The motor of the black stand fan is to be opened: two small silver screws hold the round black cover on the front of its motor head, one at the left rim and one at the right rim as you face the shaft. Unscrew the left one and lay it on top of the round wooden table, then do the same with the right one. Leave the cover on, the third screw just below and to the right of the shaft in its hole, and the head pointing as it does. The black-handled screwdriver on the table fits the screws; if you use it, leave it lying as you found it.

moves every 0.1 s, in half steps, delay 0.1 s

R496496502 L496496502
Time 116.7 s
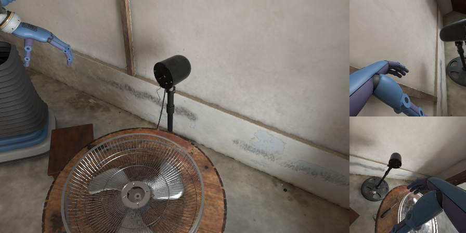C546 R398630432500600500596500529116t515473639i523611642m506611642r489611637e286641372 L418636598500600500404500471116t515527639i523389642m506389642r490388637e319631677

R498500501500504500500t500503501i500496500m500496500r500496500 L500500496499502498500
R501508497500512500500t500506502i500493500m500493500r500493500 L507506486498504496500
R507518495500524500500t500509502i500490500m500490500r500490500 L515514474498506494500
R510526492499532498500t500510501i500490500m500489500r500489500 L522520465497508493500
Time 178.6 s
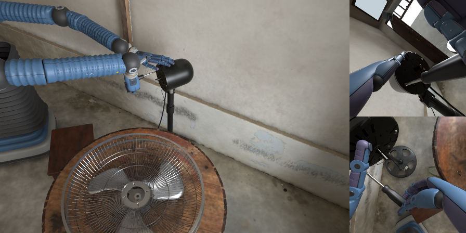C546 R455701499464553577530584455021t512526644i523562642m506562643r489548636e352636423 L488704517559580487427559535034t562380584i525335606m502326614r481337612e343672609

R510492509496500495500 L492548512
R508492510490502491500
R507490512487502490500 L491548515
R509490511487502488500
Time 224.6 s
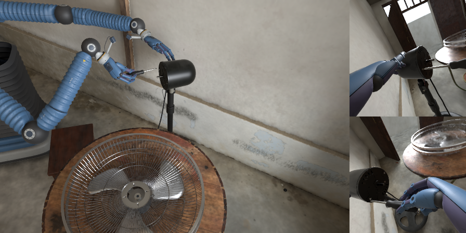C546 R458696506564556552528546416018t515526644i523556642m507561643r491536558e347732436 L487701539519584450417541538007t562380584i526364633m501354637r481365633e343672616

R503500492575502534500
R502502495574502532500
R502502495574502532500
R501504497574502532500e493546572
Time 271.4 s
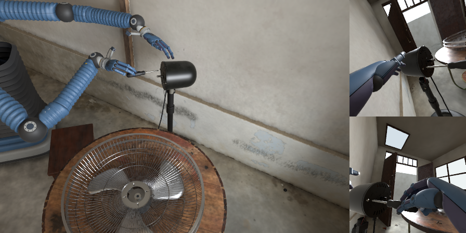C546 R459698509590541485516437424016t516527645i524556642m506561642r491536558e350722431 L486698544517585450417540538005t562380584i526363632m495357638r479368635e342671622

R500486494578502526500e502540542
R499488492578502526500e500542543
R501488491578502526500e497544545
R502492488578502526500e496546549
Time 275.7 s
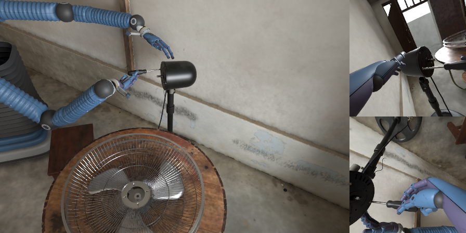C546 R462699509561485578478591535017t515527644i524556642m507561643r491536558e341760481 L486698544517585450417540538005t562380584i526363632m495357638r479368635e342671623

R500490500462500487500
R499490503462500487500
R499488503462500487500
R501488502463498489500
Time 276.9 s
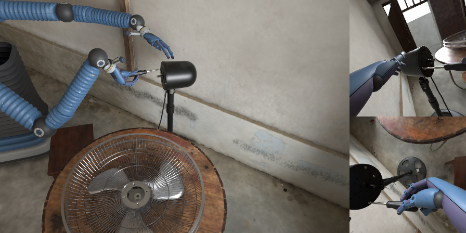C546 R462698509562534571503589454016t515527644i524556642m507562643r491536558e347745454 L486698544517585450417540538005t562380584i526363632m495357638r479368635e342671623

R499490503462498487500
R500494504462498487500
R499492507462500487500
R497492508464500487500
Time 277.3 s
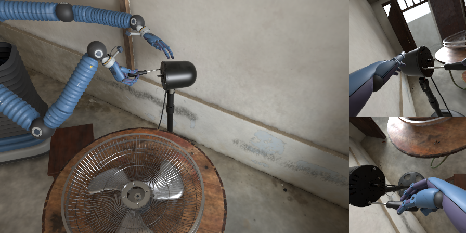C546 R462698509565547560511572432016t514527644i524556642m507562643r491536558e349739448 L486698544517585450417540538005t562380584i526363632m495357638r479368635e342671623

R499494507464500487500
R498494510462500487500
R498492510462500487500
R499490509463500489500
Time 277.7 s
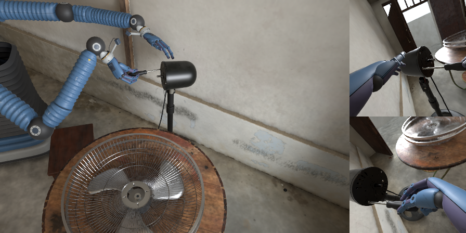C546 R462697509570555546517550415016t514527644i524556642m507562643r491536558e350734444 L486698544517585450417540538005t562380584i526363632m495357638r479368635e342671623

R499492507463498489500
R498494505462498487500
R498496510462500487500t504525498i497490496
R498498510464500487500
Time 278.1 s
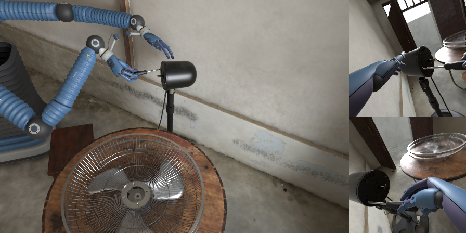C546 R462697509574560531521523405017t514527644i524556642m507562643r491536558e351729440 L486698544517585450417540538005t562380584i526363632m495357638r479368635e342671623

R499496509464500487500
R499496507462500487500
R499496507462498487500
R500498506462498487500
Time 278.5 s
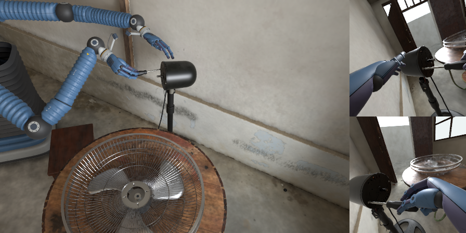C546 R462697510580559514522495403017t515527644i523556642m507562643r491536558e352725438 L485698544517585450417540538005t562380584i526363632m495357638r479368635e342671623

R499498509462500487500
R499498509462500487500
R499500509462500487500
R499498507462500487500t504526498i499491497
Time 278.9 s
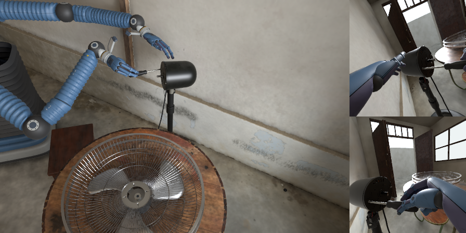C546 R462697510584554499521466408017t515527644i523556642m507562643r491536558e352722436 L485698544517585450417540538005t562380584i526363632m495357638r479368635e342671623

R499500507464500487500
R500500504464498487500
R500500506462498487500
R500500506462500487500
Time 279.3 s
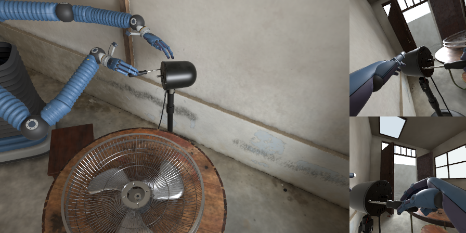C546 R461697510589544486517441421017t515527644i523556642m507562643r491536558e352720433 L486698544517585450417540538005t562380584i526363632m495357638r479368635e342671622

R500502506462500487500
R500502506462500487500
R502500504462498487500
R501500502462498487500
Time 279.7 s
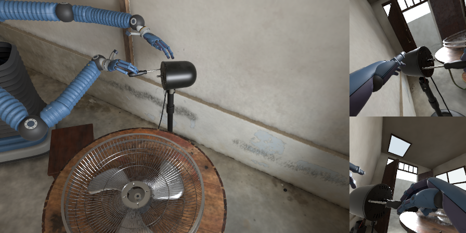C546 R461698511592530476511420441017t515527644i523556642m507561643r491536558e351718431 L486698544517585450417540538005t562380584i526363632m495357638r479368635e342671623

R502500504462500487500
R502502504464500487500
R501502502464498487500
R503502501462498487500
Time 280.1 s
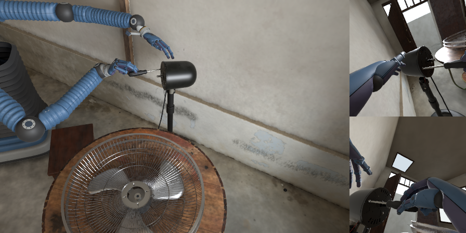C546 R461698511594515471503407465017t515527644i523556642m507561643r491536558e350716427 L486698544517585450417540538005t562380584i526363632m495357638r479368635e342671623

R501502502462500487500
R502502504462500487500
R502502504462500487500
R504498498463498489500
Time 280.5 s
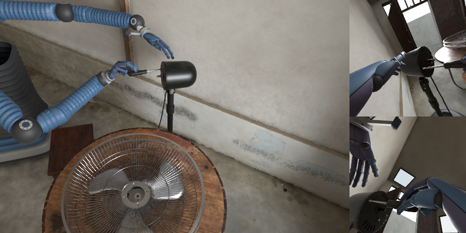C546 R461698511595498469495400492017t515527644i523556642m507561643r491536558e349714424 L486698544517585450417540538005t562380584i526363632m495357638r479368635e342671623

R504498498463498489500
R503500497462498487500
R502502499462500487500
R503500501462500487500
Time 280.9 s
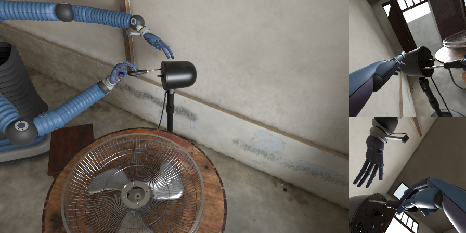C546 R461699510594482473487403519017t516527644i523556642m507561643r491536558e347711419 L485698544517585450417540538005t562380584i526363632m495357638r479368635e342671623

R502500499462498487500
R505500496462498487500
R503498497462498487500
R503498497462498487500
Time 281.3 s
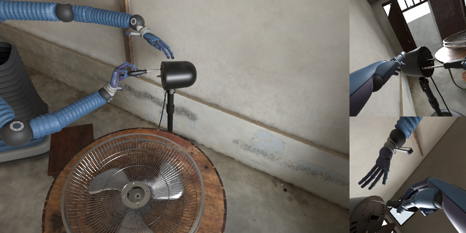C546 R461699511592466480478413545017t516527644i523556642m507561643r491536558e345708415 L486698544517585450417540538005t562380584i526363632m495357638r479368635e342671623

R503498497462500487500
R504498498462500487500
R505496496462498487500
R504494494463498489500
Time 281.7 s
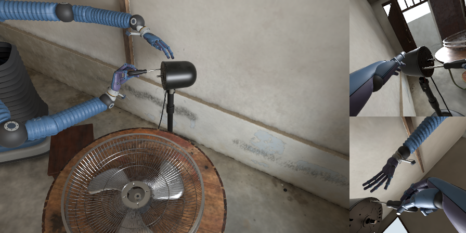C546 R461699510588454492471431566017t516527644i523556642m507561643r491536558e343704410 L486698544517585450417540538005t562380584i526363632m495357638r479368635e342671623

R503494497471500493500
R502494499485500495500
hold
hold
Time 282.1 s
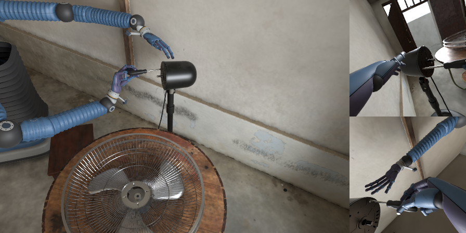C546 R461700510586449500467445577017t516527644i523556642m507561643r491536558e341700407 L485698544517585450417540538005t562380584i526363632m495357638r479368635e342671623

Rt501526497m499483491
R496494502500500500500
R494494500
R491492499504500500500
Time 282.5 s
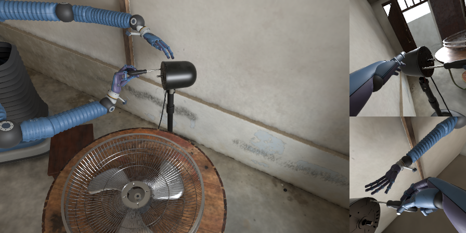C546 R461700510586449500467445577017t516527644i523556642m507561642r491536558e341700407 L486698544517585450417540538005t562380584i526363632m495357638r479368635e342671623

R491488499520498507500
R493490499540496514500
R493490505560498519500
R491490510572502522500e521552545
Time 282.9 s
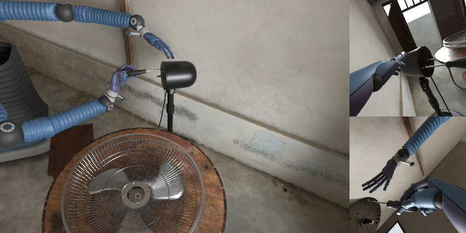C546 R460699509589456492470429564017t516527644i523556642m507561642r491536558e341702408 L486698544517585450417540538005t562380584i526363632m495357638r479368635e342671623

R493488509580502526500e523550551
R494486507580502526500e521550552
R492484508580504526500e518550553
R492484506580504526500e518548553
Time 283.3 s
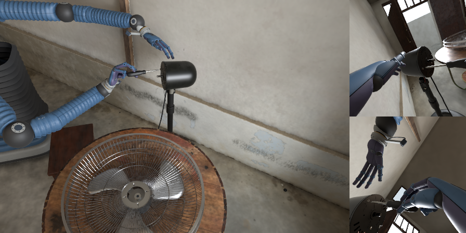C546 R460699509595483474487402514017t516527644i523556642m507561642r491536558e344712416 L486698544517585450417540538005t562380584i526363632m495357638r479368635e342671623

R494484502582502525500e517544551
R497484499581502527500e514542550
R499480498581502527500e514538550
R496480502580504526500e514536550
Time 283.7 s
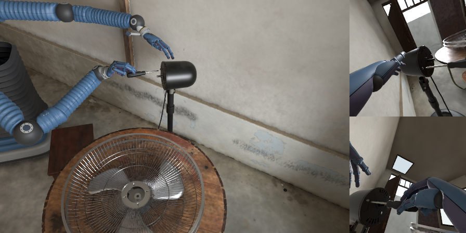C546 R459698509595518473505410457017t515527644i523556642m507561642r491536558e347720425 L486699544517585450417540538005t562380584i526363632m495357638r479368635e342671623

R497486499580504526500e512538549
R500486496580502526500e506538547
R499484492580502526500e504538546
R499484492578502526500e503540549
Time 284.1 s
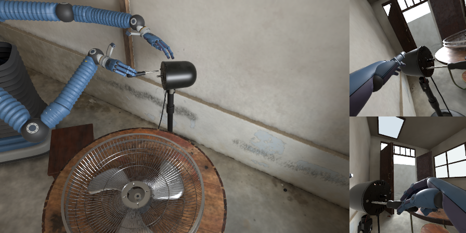C546 R459698510588547492518451414017t515527644i523556642m507561642r491536558e349727435 L486698544517585450417540538005t562380584i526363632m495357638r479368635e342671623

R500488494578502526500e502542551
R501490491578502526500e499544555
R502490488578502526500e498544557
R502494490578502526500e495546562
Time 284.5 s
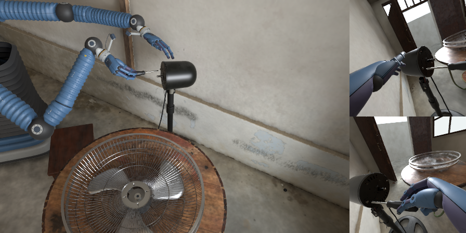C546 R459697509578559523520511403017t515527644i523556642m507561642r491536558e349735445 L486698544517585450417540538005t562380584i526363632m495357638r479368635e342671623

R502496490578502526500e496546569
R502498490578502526500e494546574
R502498490578502526500e495544578
R501500493577502524500e494540585
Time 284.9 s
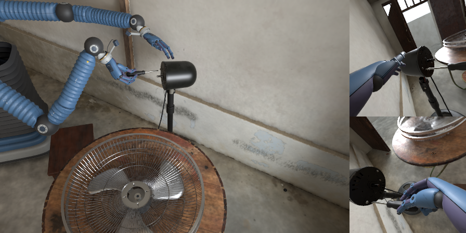C546 R459697509567550555512566426017t515527644i523556642m507561643r491536558e349745459 L486698544517585450417540538005t562380584i526363632m495357638r479368635e342671623

R501504493577502524500
R502502495577502524500t501525498i498490496
R500504496578502526500e494524591
R503506497578500526500e493520583
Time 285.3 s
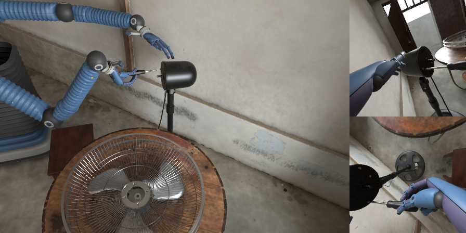C546 R460697508562523575495597475017t515527644i523556642m507561642r491536558e348752478 L486698544517585450417540538005t562380584i526363632m495357638r479368635e342671623

R504508498577500524500e484524541
R501506502577502524500e474528511
R499506498567502522500e469532489
R499502503557502518500e470530480 L494492500
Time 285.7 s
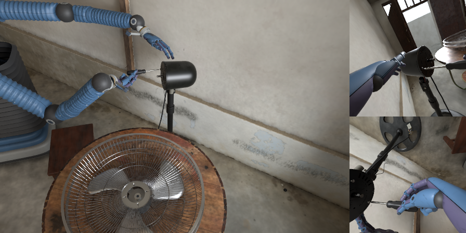C546 R461698508561489578477592531017t515527644i523556642m507561642r491536558e345757489 L486698544517585450417540538005t562380584i526363632m495357638r479368635e342671623

R499502503542500513500e475524493
R499498503530500509500
R499496503515500505500 L494494502
R497498503504500500500
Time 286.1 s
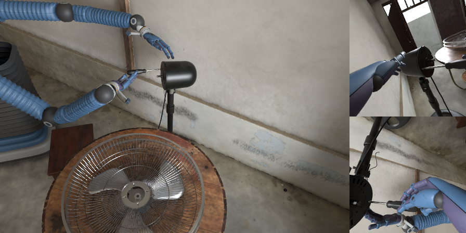C546 R461698508563473572470578555017t515527644i523556642m507561642r491536558e340761488 L486698544517585450417540538005t562380584i526363632m495357638r479368635e342671623

hold
R498494501
hold
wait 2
L496500500494492507500
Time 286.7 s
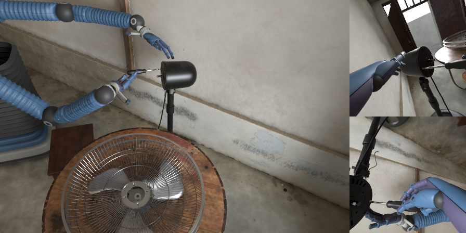C546 R461698508564473572470577556017t515527644i523556642m507561642r491536558e340762489 L486698544517585450417540538005t562380584i526363632m495357638r479368635e342671623

L497506499487484516500
L499510498482480520500
L501510497481478523500
L501512497482476525500
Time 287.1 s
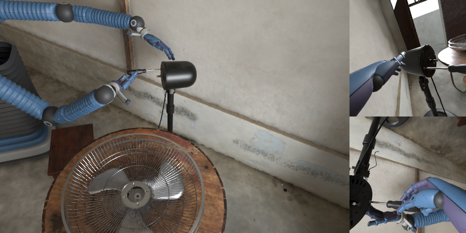C546 R461698508564473572470577556017t515527644i523556642m507561642r491536558e340762489 L486700543514582445410534527005t562380584i526363632m495357638r479368635e342672622

L499512498482476525500
L497512499482476525500
L497512499482476525500
L499512498481476523500
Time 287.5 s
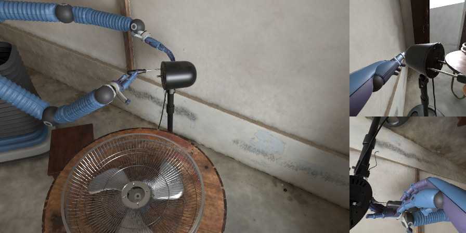C546 R461698508564473572470577556017t515527644i523556642m507561642r491536558e340762489 L487704542510576436402518507005t562380584i526363632m495357638r479368635e343672620

L499514498481476523500
L497514499482476525500
L497512497480476525500
L497512497482476525500
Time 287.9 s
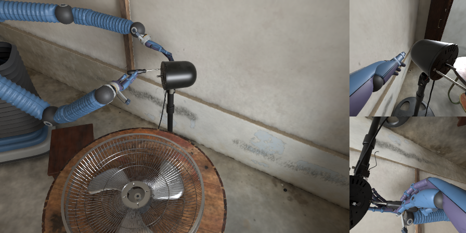C546 R461698508564473572470577556017t515527644i523556642m507561642r491536558e340762489 L488707541508568427401500488005t562380584i526363632m495357638r479368635e343672618

L497514497482476525500e501506461
L497512497482476525500e500506459
L497512499482476525500e498510458
L495514498482476525500e500514457
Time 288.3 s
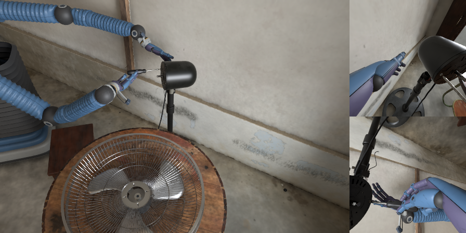C546 R461698508564473572470577556017t515527644i523556642m507561642r491536558e340762489 L489711539510559420406479473005t562380584i526363632m495357638r479368635e343672615

L494514496481478523500
L495510498484480519500
L495506498489484515500
L494500500495492509500
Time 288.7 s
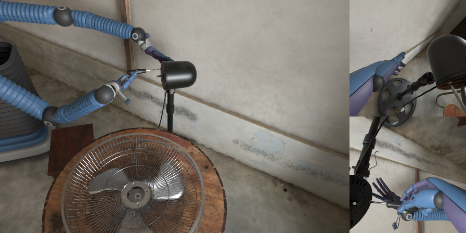C546 R461698508563473572470577556017t515527644i523556642m507561642r491536558e340762489 L489714538514550415417459462005t562380584i526363632m495357638r479368635e343673612

hold
hold
hold
hold
hold
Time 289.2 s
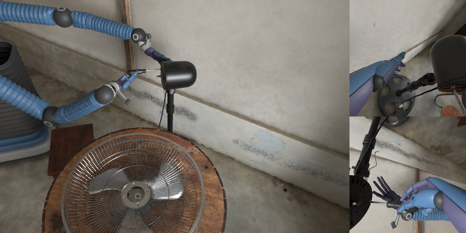C546 R461698508564473572470577556017t515527644i523556642m507561642r491536558e340762489 L490715538515549414420455460005t562380584i526363632m495357638r479368635e343673610

L492492501
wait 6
R501494502
hold
R498492501485500495500
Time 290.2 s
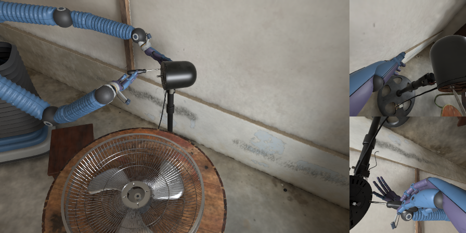C546 R461698508563473572470577556017t515527644i523556642m507561642r491536558e340762489 L490715538515549414420455460005t562380584i526363632m495357638r479368635e343673610

R498490501470500491500
R499490498464498487500
R499492498462498487500
R498492501462500487500 L492494501
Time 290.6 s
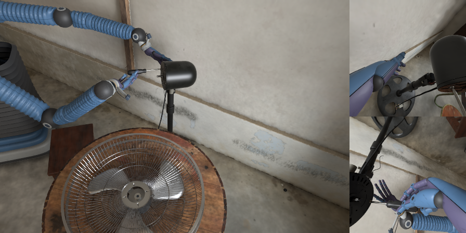C546 R461698508562482576474587541017t515527644i523556642m507561642r491536558e342760483 L490714538515549414420455460005t562380584i526363632m495357638r479368635e343673610

R499490503462500487500
R499490503462500487500
R499490503462500487500 L490494502
R497490503463500489500
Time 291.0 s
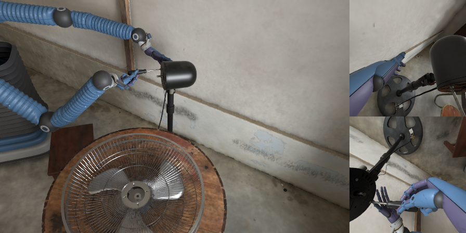C546 R462698509561498579483597515017t515527644i523556642m507561642r491536558e344756473 L490714538515549414420455460005t562380584i526363632m495357638r479368635e343673609

R498488501463498489500
R498488501462498487500
R498490505462500487500
R498490505462500487500
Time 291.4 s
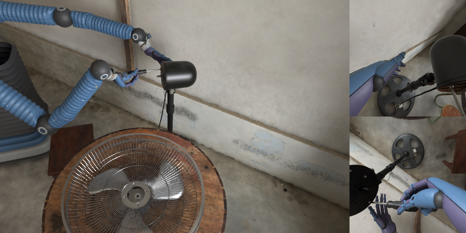C546 R462698509560515578491599488017t515527644i523556642m507561642r491536558e346751464 L490714538515549414420455460005t562380584i526363632m495357638r479368635e343673610

R498490505462500487500
R498492505462500487500
R498490505463500489500
R498488505463498489500
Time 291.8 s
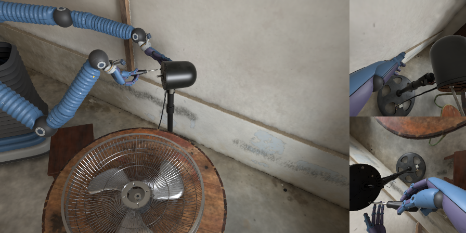C546 R462698509563530572500592461017t514527644i523556642m507561642r491536558e347746456 L490714538515549414420455460005t562380584i526363632m495357638r479368635e343673610

R498490505462498487500
R498494505462500487500
R499494507462500487500t503526498
R499492507462500487500
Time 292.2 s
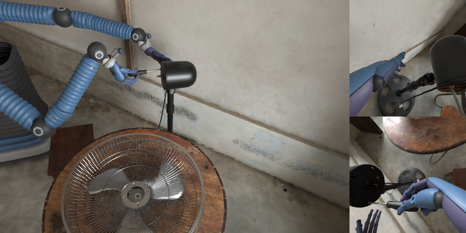C546 R462698509565544562508577437017t514527644i523555642m507562642r491536558e349740450 L490714538515549414420455460005t562380584i526363632m495357638r479368635e343673610

R497492508465500488500
R499494507465500488500
R499494507462498487500
R499494507462498487500
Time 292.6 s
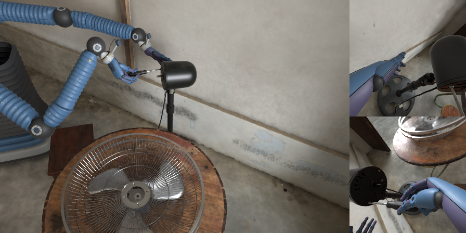C546 R462697510569553549514557419017t514527644i523555642m507562642r491536558e350735446 L490714538515549414420455460005t562380584i526363632m495357638r479368635e343673610

R499496507462500487500t505526498i498491497
R498496510462500487500
R499496509462500487500
R499498509462500487500
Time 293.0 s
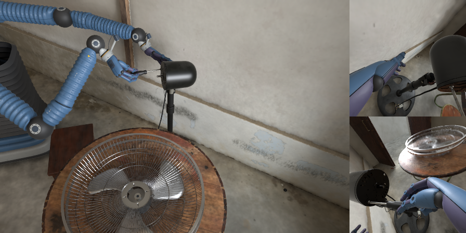C546 R462697510574558534518531407017t514527644i523555642m507561642r491536558e351730442 L490714538515549414420455460005t562380584i526363632m495357638r479368635e343673610

R499498507462500487500
R500496504463498489500
R500496504463498489500
R499500507464500487500
